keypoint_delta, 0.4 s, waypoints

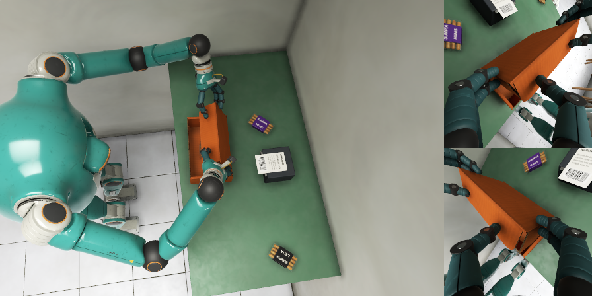R 37 1113 369, 9 77 63, 69 41 -60, 61, tips 0 -38 146, 12 37 147, -12 42 146. L 20 1115 559, 20 78 -60, -57 -41 -71, 60, tips 0 38 145, 12 -39 147, -12 -38 146. Base. Camera 2116, 5 94 35, 100 -5 0

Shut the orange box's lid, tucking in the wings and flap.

R460526497541493502532465524t500500500i500498500m500484499 L460526496539495506535468482t500500501i500510499m500505501 B500500500
